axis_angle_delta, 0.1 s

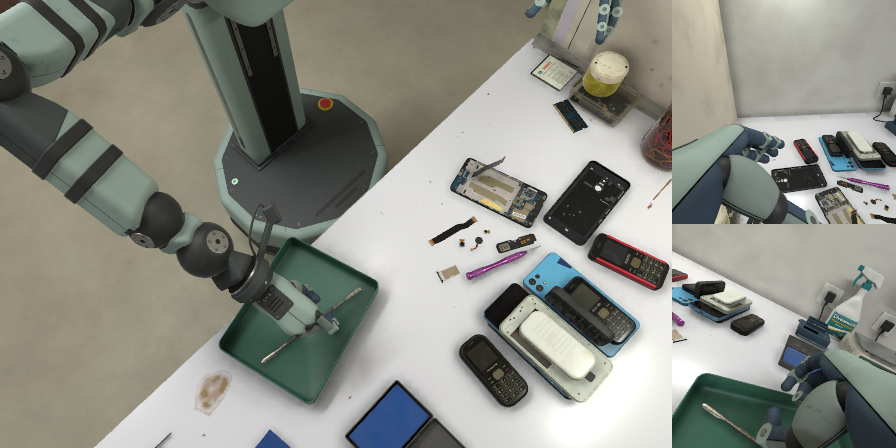R 536 -342 66, 18 41 -90, 98 -14 13, 12, tips 14 22 91, 15 57 92, 5 37 62, -9 34 56. L 532 154 240, 19 -73 -66, -97 -26 1, 81, tips 13 10 103, 18 -89 104, 3 -89 105, -11 -90 102. Camera 725 -434 803, -34 25 -91, 70 71 -7

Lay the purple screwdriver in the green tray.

right position: 2.2 3.8 1.4; rotation: -0.08 -0.94 -0.32 8.5; thumb: 0.0 0.0 0.0; index: 0.0 0.0 0.0; middle: 0.0 0.0 0.0; ring: 0.0 0.0 0.0
left position: 0.0 0.0 0.0
